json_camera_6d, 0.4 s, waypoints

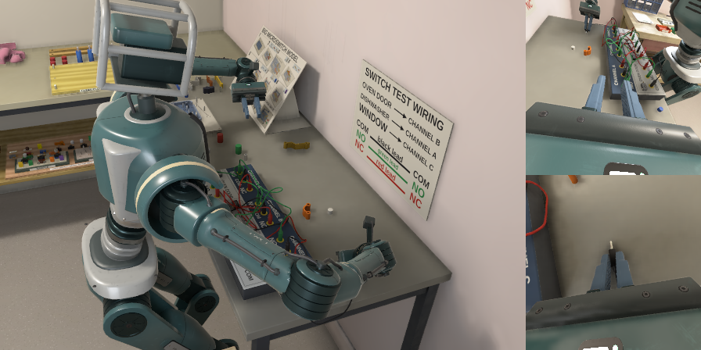R 223 220 1302, -16 19 97, 98 -9 18, 10. L -32 -197 1610, 16 82 -55, -98 8 -16, 27. Base. Camera 1750, 3 -82 -57
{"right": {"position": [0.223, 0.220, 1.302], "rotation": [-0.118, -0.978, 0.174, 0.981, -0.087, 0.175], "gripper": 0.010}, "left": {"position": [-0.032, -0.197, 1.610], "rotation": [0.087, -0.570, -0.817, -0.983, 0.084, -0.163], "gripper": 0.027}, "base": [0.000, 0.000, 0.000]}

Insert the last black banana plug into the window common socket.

{"right": {"position": [0.219, 0.165, 1.245], "rotation": [-0.468, -0.880, 0.075, 0.856, -0.431, 0.285], "gripper": 0.000}, "left": {"position": [-0.032, -0.197, 1.610], "rotation": [0.087, -0.570, -0.817, -0.983, 0.083, -0.163], "gripper": 0.027}, "base": [0.000, 0.000, 0.000]}
